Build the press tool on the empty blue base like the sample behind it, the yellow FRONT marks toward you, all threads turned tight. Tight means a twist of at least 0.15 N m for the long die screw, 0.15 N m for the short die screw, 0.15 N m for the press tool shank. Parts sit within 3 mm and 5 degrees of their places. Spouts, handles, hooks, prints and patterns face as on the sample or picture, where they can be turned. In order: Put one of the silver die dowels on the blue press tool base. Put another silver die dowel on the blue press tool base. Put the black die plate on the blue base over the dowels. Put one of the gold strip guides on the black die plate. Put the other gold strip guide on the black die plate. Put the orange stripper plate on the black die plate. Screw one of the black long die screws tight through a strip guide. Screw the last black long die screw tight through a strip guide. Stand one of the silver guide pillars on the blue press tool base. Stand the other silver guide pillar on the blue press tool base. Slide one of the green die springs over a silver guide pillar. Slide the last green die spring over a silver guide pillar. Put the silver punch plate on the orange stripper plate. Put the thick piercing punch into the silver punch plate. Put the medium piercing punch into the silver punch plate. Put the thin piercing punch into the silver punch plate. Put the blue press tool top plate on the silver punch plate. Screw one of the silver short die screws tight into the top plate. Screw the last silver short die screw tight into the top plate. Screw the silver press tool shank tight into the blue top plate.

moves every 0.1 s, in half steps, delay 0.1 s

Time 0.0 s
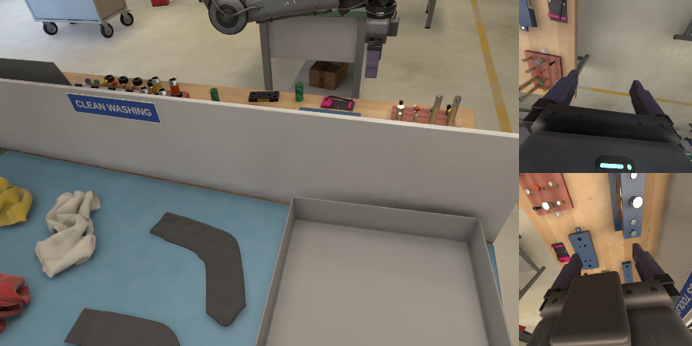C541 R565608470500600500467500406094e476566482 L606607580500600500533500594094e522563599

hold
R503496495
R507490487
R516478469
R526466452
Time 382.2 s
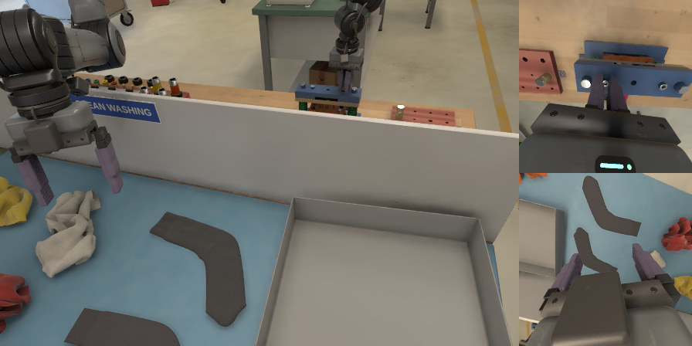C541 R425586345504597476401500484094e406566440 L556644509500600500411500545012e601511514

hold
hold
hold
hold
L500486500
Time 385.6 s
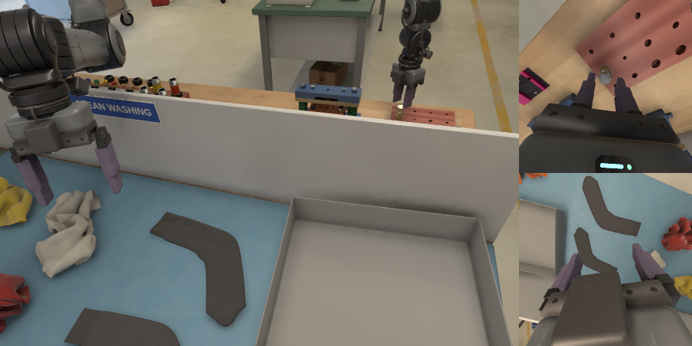C541 R425586345504597476401500484094e406566440 L604661508500600500542500409037e600515511

L499532498
L500532500
L498526501
L498518501
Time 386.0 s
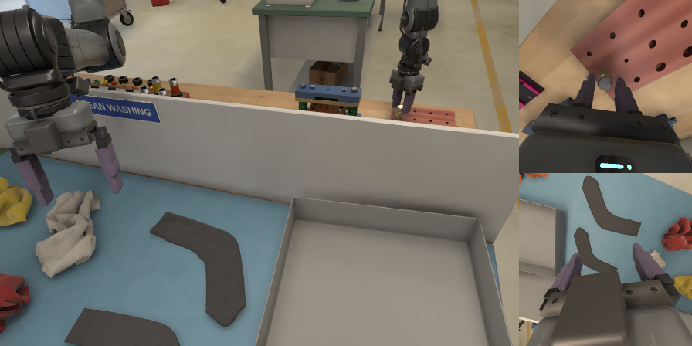C541 R425586345504597476401500484094e406566440 L604667507500600500542500409037e598521510

L502510499
L502506499
hold
hold
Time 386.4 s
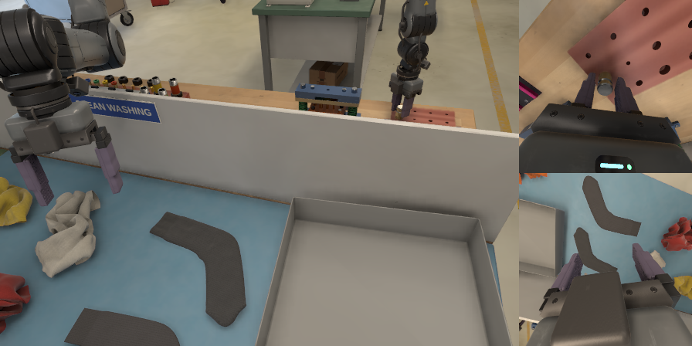C541 R425586345504597476401500484094e406566440 L604670507500600500542500409037e597524509

L500500500500500500463
hold
hold
hold
hold
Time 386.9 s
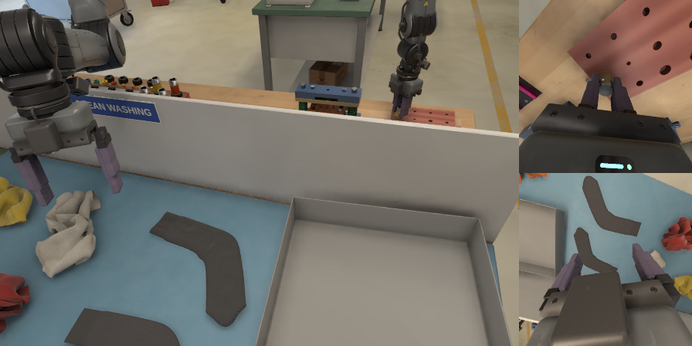C541 R425586345504597476401500484094e406566440 L604670508500600500542500409025e597524509

hold
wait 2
L500486500
L500470500
L503450500500498500500
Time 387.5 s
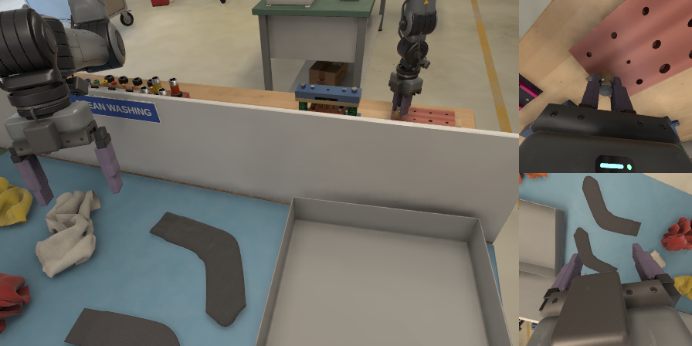C541 R425586345504597476401500484094e406566440 L604668507500600500542500409024e598523510

L497432500500496500500
L490420500500488500500
L480418503500476500500
L464424506498460501500
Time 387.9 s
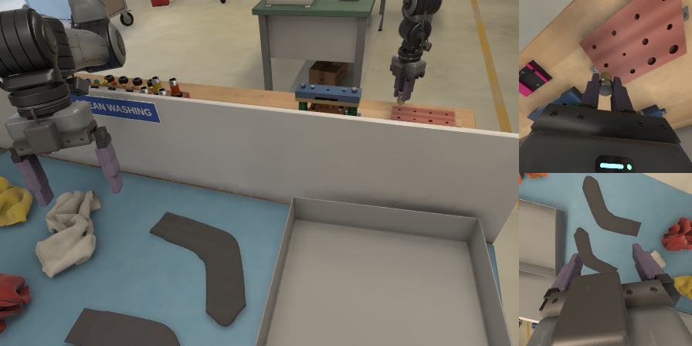C541 R425586345504597476401500484094e406566440 L602652507501600500549500413024e601509513

L448430505498444501500
L435442505501430502500
L428456506501420502500
L424470507500416500500
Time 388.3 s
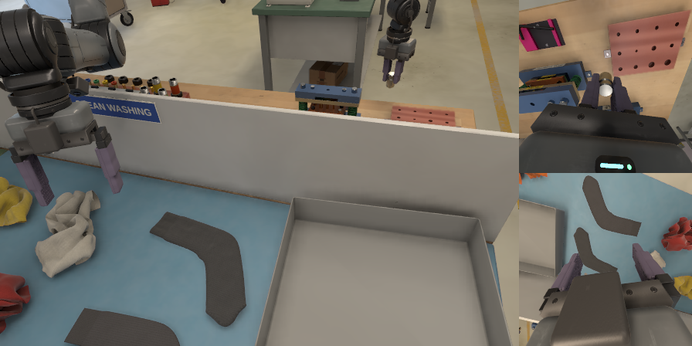C541 R425586345504597476401500484094e406566440 L590638509500600500582500443024e602495516

L425478508500414500500
L424482507498414501500
L425482508498414501500
L424482507500414500500
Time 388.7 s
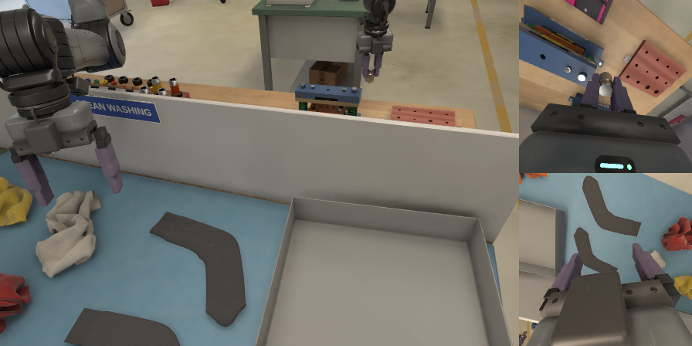C541 R425586345504597476401500484094e406566440 L573633510500600500600500505024e602492516

L424482507500416500500
L424486507500416500500
L427490507500416500500
L429500507500420500500
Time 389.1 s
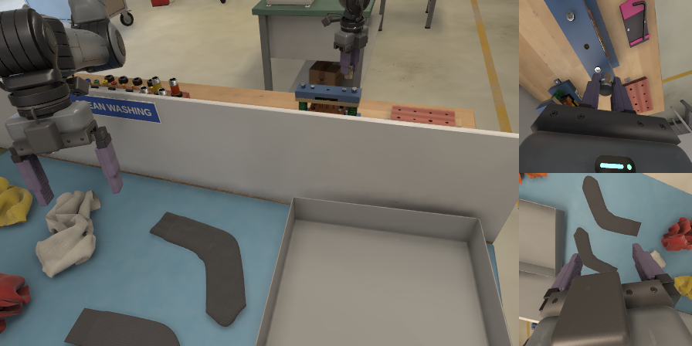C541 R425586345504597476401500484094e406566440 L557630512500600500576500565024e602496516

L437510507498430501500
L454522503498448501500
L471528502500468500500
L486526501500484500500
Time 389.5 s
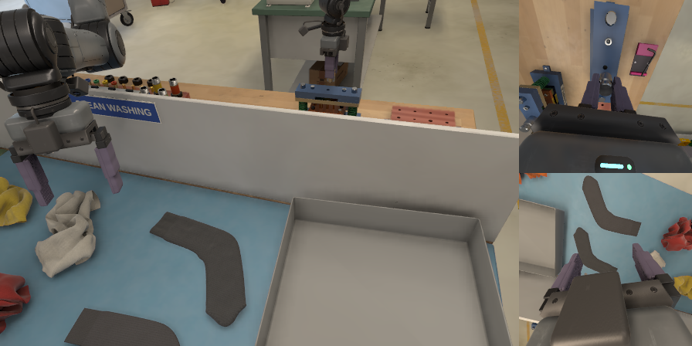C541 R425586345504597476401500484094e406566440 L545633513500600500539500592024e601506515

L496518501500494500500
L500512500500498500500
L500506500
hold
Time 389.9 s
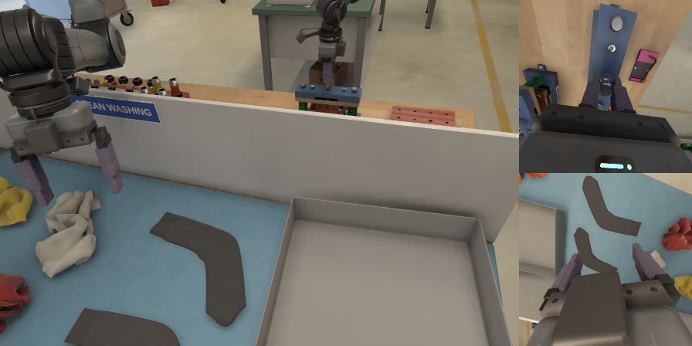C541 R425586345504597476401500484094e406566440 L543637513500600500534500594024e600512515

hold
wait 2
L500504500
L500508500
L500510500
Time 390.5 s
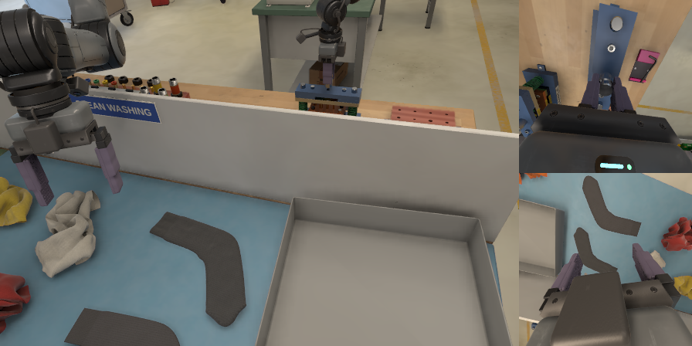C541 R425586345504597476401500484094e406566440 L544638513500600500534500594024e600512515

L500508500
L500504500
L500502500
hold
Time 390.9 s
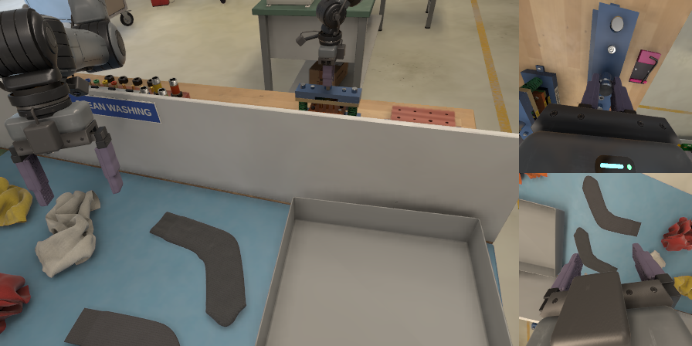C541 R425586345504597476401500484094e406566440 L543639513500600500534500594024e600514515

hold
L500504500500516500500
L500504500500538500500e499504493
L500504500500570500500
L500504500500598500500
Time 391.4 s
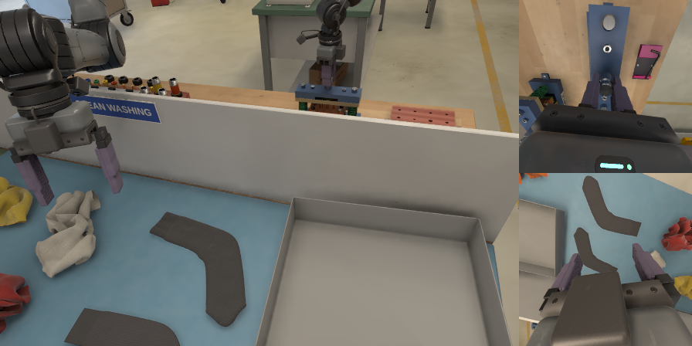C541 R425586345504597476401500484094e406566440 L543639513500600500552500585024e600514514

L500504500500610500500
L500504500500614500500
L499504498500616500500
L499504498500616500500
